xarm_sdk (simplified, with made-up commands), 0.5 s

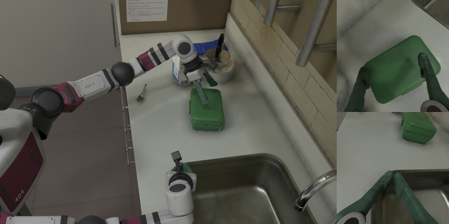R 530 191 32, -6 85 -53, 100 7 0, 0. L 577 493 111, 55 -8 -83, -14 -99 0, 100. Camera 574 -418 875, -12 71 -70, 98 19 3
right.set_servo_cartesian([530.5, 191.3, 32.1, 179.9, -58.1, 94.2])
right.set_gripper_position(0)
left.set_servo_cartesian([577.3, 493.3, 110.9, -180.0, -33.9, -8.2])
left.set_gripper_position(850)

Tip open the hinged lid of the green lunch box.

left.set_servo_cartesian([576.2, 492.1, 77.8, -179.9, -33.9, -7.6])
